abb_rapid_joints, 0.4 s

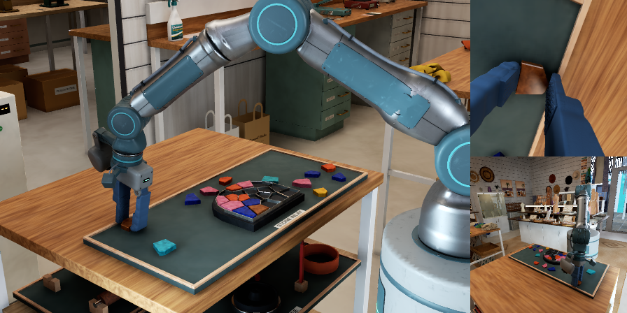R joints -1 51 77 -8 41 117, 746 -14 909, 17 -8 -98, 92 -35 19, 37. Torso joints 211. Base. Camera 134 1070 1516, 29 -89 -35, -95 -30 -1
MoveAbsJ [-1.3,51.3,77.1,-7.6,41.5,117.2], vmax, fine, tool0;
g_MoveTo 36.9;
Set_torso [210.5];
Set_base [0.0,0.0,0.0];

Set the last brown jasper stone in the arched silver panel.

MoveAbsJ [-1.2,49.1,77.4,-7.3,43.4,116.7], vmax, fine, tool0;
g_MoveTo 25.8;
